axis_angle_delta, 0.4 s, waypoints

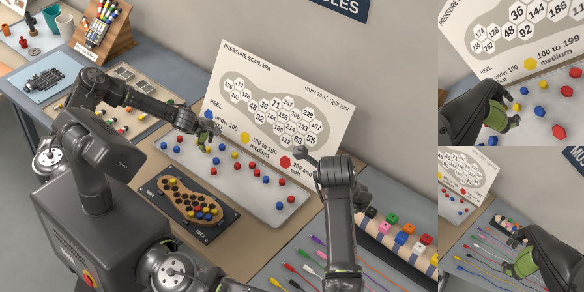R 424 -332 359, -18 3 -98, 98 -2 -18, 38, tips 15 21 124, 24 73 125, 6 73 125, -10 40 66, -21 39 59. L 579 276 52, -1 0 -100, -94 -33 1, 19, tips 15 -23 124, 15 -71 125, 7 -43 74, -10 -40 66, -21 -39 60. Base. Camera -285 -708 1373, 48 51 -71, 70 -71 -4

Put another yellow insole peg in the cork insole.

right position: -0.1 -0.1 0.1; rotation: -0.54 0.61 0.58 0.1; gripper: 3.8; thumb: 0.0 0.0 0.0; index: 0.0 0.1 0.0; middle: 0.0 0.0 0.0; ring: 0.0 0.0 0.0; little: 0.0 0.0 0.0
left position: 1.0 0.7 -1.0; rotation: 0.06 0.10 -0.99 1.7; gripper: 1.9; thumb: 0.0 0.0 0.0; index: 0.0 -0.1 0.1; middle: 0.0 0.0 0.0; ring: 0.0 0.0 0.0; little: 0.0 0.0 -0.1
base: 0.0 0.0 0.0
